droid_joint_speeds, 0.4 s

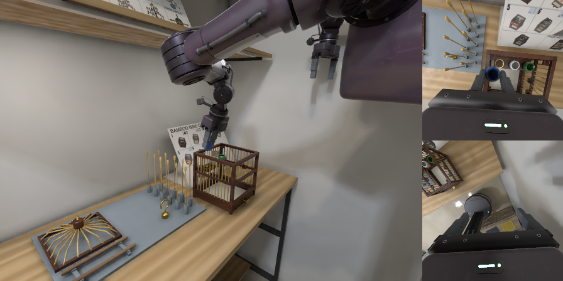R joints -17 139 23 111 -68 42 138, 439 -314 528, 0 0 -100, 0 -100 0, 110. L joints 65 29 -74 80 -82 -39 157, 571 147 252, 28 11 -95, 38 -92 0, 33. Torso joints 944. Base. Camera -111 544 487, 83 -50 -27, -51 -86 4

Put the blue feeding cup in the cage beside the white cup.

[0.00, 0.00, 0.00, 0.00, 0.00, 0.00, 0.00, 0.00, 0.02, -0.23, -0.02, -0.29, 0.04, -0.02, 0.03, 0.75, 0.000, 0.000, 0.000, 0.000]
